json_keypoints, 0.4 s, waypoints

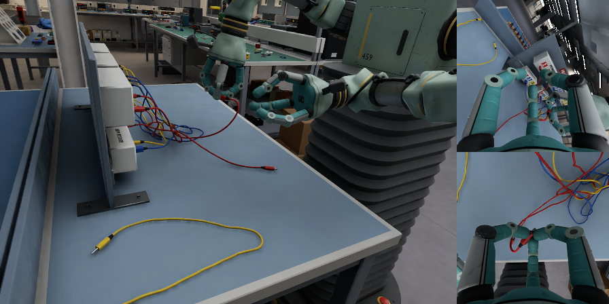R 572 -59 177, 19 -2 -98, -50 -86 -8, 6, tips 0 -15 132, 8 5 131, -8 5 131. L 554 104 214, 98 -14 -10, 10 -1 99, 26, tips 0 21 147, 18 -10 147, -18 -11 147. Base. Camera 861 564 384, -42 -79 -46, -90 43 8
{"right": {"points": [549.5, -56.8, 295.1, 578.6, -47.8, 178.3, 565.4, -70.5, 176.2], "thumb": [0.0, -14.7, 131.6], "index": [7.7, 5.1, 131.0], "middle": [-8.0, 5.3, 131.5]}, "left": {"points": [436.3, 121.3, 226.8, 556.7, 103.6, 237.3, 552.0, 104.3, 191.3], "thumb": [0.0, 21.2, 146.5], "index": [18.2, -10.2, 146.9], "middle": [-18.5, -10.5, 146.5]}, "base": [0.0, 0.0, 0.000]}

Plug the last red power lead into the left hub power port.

{"right": {"points": [569.8, -66.2, 303.1, 598.5, -58.7, 186.4, 597.7, -78.7, 186.6], "thumb": [0.0, -5.8, 126.6], "index": [6.7, -2.9, 128.0], "middle": [-4.4, -3.1, 126.0]}, "left": {"points": [418.8, 15.2, 225.2, 539.4, -1.4, 236.8, 535.0, -0.8, 190.8], "thumb": [0.0, 21.1, 146.5], "index": [18.2, -10.1, 146.9], "middle": [-19.2, -11.1, 147.0]}, "base": [-0.1, 0.0, 0.000]}
